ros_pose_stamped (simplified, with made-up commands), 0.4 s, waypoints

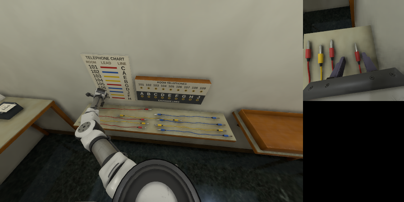R 764 543 18, 2 51 -86, 99 8 8, 50. Base. Camera 250 8 688, 70 7 -71, 10 -99 0
pose: {position: {x: 0.7639, y: 0.5427, z: 0.0176}, orientation: {x: -0.646, y: -0.716, z: -0.206, w: 0.168}}
gripper: {position: 0.0504}
base: {forward: 0.0000, left: 0.0000, turn_left: 0.000}

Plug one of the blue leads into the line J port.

gripper: {position: 0.0085}
